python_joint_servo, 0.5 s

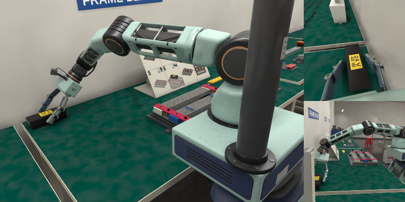R joints -19 82 -33 44 89 69 55, 736 278 837, 13 71 -69, 98 2 20, 80. Torso joints 372. Base. Camera -252 499 1302, 71 -56 -43, -64 -77 -5
arm.servo_j([-0.324, 1.426, -0.584, 0.763, 1.549, 1.204, 0.958])
arm.gripper.move(0.080)
torso.move(0.372)
base.move(0.000, 0.000, 0.000)

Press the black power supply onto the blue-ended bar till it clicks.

arm.servo_j([-0.329, 1.422, -0.586, 0.771, 1.547, 1.198, 0.954])
arm.gripper.move(0.041)
